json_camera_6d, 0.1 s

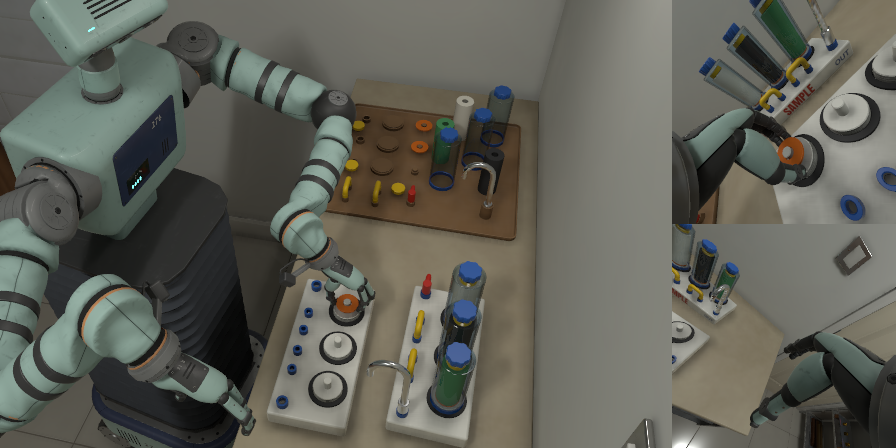R -157 237 837, 0 67 74, 92 28 -26, 81, tips 13 -10 103, 18 89 104, 3 90 105. L 22 151 1239, -1 68 73, -98 -16 14, 37, tips 13 -13 104, 18 -63 106, 3 -63 105. Base. Camera 1906, 0 -67 -74
{"right": {"position": [-0.157, 0.237, 0.837], "rotation": [0.380, -0.688, 0.619, 0.925, 0.282, -0.255], "gripper": 0.081, "thumb": [0.013, -0.010, 0.103], "index": [0.018, 0.089, 0.104], "middle": [0.003, 0.090, 0.105]}, "left": {"position": [0.022, 0.151, 1.239], "rotation": [-0.210, 0.715, -0.667, -0.978, -0.161, 0.136], "gripper": 0.037, "thumb": [0.013, -0.013, 0.104], "index": [0.018, -0.063, 0.106], "middle": [0.003, -0.063, 0.105]}, "base": [0.000, 0.000, 0.000]}

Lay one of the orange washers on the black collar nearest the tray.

{"right": {"position": [-0.157, 0.237, 0.837], "rotation": [0.380, -0.688, 0.618, 0.925, 0.282, -0.255], "gripper": 0.081, "thumb": [0.013, -0.010, 0.103], "index": [0.018, 0.089, 0.104], "middle": [0.003, 0.090, 0.105]}, "left": {"position": [0.022, 0.153, 1.241], "rotation": [-0.211, 0.715, -0.667, -0.978, -0.161, 0.136], "gripper": 0.036, "thumb": [0.013, -0.013, 0.104], "index": [0.018, -0.063, 0.106], "middle": [0.003, -0.063, 0.105]}, "base": [0.000, 0.000, 0.000]}
